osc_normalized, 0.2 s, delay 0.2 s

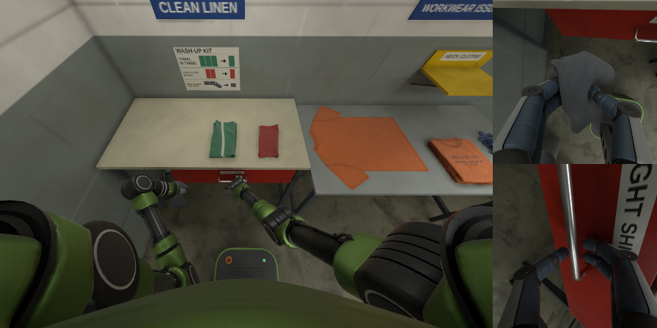R 585 50 735, 77 0 -64, 64 0 77, 20, tips 0 -18 145, 12 19 146, -12 19 146. L 408 348 974, 32 20 -92, 5 -98 -20, 11, tips 0 21 144, 12 -8 145, -12 -6 145. Base. Camera 102 2 1707, 53 0 -85, 1 -100 0

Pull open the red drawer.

[0.000, 0.000, 0.000, 0.000, 0.000, 0.000, 0.89, 0.000, 0.018, 0.000, 0.000, -0.014, 0.000, 0.000, -0.014, 0.000, 0.000, 0.000, 0.000, 0.000, 0.000, 0.000, 1.00, 0.000, 0.000, 0.000, 0.000, 0.000, 0.000, 0.000, 0.000, 0.000, 0.000, 0.000, 0.000]
